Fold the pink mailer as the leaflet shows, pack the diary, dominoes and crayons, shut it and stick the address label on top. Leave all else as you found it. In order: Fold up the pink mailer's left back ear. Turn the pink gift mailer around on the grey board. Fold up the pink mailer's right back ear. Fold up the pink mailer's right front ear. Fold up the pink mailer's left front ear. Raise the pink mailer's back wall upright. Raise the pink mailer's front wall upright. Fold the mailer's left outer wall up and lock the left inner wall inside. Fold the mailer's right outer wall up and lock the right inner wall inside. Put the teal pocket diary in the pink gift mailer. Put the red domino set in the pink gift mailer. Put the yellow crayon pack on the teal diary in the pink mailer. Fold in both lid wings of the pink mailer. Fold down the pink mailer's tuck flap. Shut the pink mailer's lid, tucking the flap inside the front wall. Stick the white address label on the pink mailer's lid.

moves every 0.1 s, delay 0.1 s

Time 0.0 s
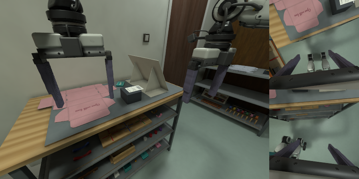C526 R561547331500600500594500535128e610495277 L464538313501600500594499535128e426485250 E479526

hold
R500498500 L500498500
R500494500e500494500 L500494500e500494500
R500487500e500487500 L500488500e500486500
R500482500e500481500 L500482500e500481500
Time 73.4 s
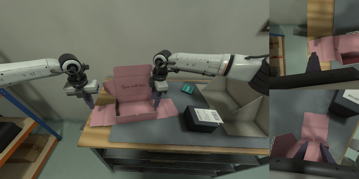C542 R528610346501600499513499401052e585531300 L439609334500600504599500513000e386532282 E500542

L477517498497499500500
L484513499497499500500
L491507501
hold
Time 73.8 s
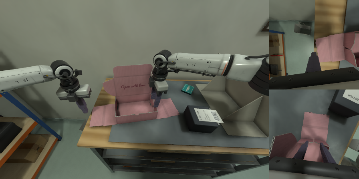C542 R528610346501600499513499401052e585531300 L430615333500600500599500514000e381535277 E500542

L500502502
hold
hold
hold
hold
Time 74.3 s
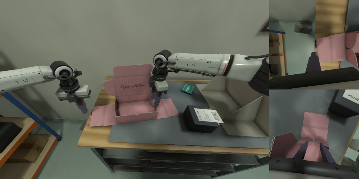C542 R528610346501600499513499401052e585531300 L429615333500600500599500514000e381536277 E500542

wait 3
L501518502
L501533502e504508505
L501532502
L503521503
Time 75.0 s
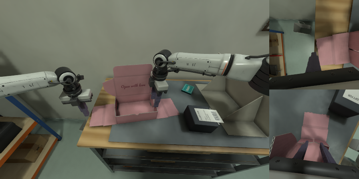C542 R528609346501600499513499401052e585530300 L430623333500600500599500514000e382537278 E500542

L506512503
L508505503
L508501503
L507501503
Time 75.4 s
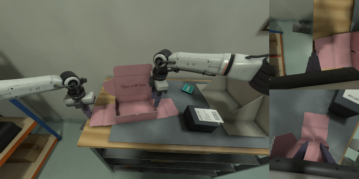C542 R528609346501600499513499401052e585530300 L432627333500600500599500514000e384539280 E500542

hold
hold
hold
L505499502
L504497502500500497500
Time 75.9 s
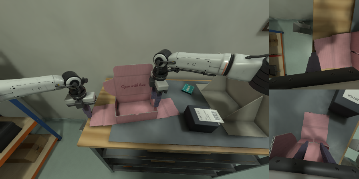C542 R528609346501600499513499401052e585530300 L432627333499600500599501514000e385539281 E500542

L504496502501500494500
L504495502501501491500
L505494502501501487500
L506492502501500485500
